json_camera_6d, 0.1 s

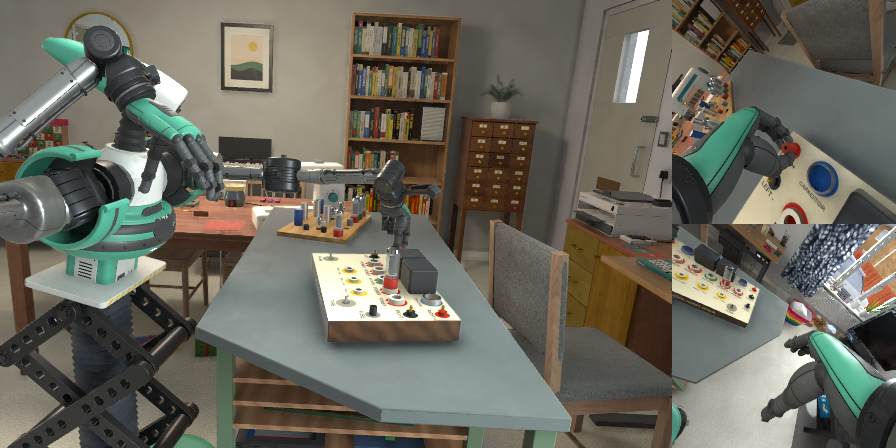R -239 -54 763, -4 97 24, 99 8 -13, 96, tips 15 -12 123, 21 106 124, 4 106 125, -13 107 122, -28 104 102. L 161 60 1276, -6 97 23, -34 20 -92, 10, tips 15 -34 123, 24 -59 125, 6 -59 125, -10 -41 59, -21 -39 54. Base. Camera 433, 5 -97 -24
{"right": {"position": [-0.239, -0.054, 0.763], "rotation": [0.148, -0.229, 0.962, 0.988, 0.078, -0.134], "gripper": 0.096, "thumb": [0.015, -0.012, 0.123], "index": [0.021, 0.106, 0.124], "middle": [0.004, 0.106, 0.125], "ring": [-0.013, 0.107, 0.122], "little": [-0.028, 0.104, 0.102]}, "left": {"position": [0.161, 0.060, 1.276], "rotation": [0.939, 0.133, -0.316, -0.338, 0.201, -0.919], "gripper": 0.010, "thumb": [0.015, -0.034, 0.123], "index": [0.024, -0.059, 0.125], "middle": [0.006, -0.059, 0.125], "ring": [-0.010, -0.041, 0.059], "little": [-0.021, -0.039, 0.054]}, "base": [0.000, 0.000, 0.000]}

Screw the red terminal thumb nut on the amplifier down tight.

{"right": {"position": [-0.239, -0.054, 0.763], "rotation": [0.148, -0.229, 0.962, 0.988, 0.078, -0.134], "gripper": 0.096, "thumb": [0.015, -0.012, 0.123], "index": [0.021, 0.106, 0.124], "middle": [0.004, 0.106, 0.125], "ring": [-0.013, 0.107, 0.122], "little": [-0.028, 0.104, 0.102]}, "left": {"position": [0.162, 0.061, 1.276], "rotation": [0.769, 0.191, -0.610, -0.636, 0.140, -0.759], "gripper": 0.000, "thumb": [0.016, -0.050, 0.118], "index": [0.022, -0.051, 0.122], "middle": [0.006, -0.048, 0.120], "ring": [-0.010, -0.042, 0.057], "little": [-0.021, -0.040, 0.052]}, "base": [0.000, 0.000, 0.000]}
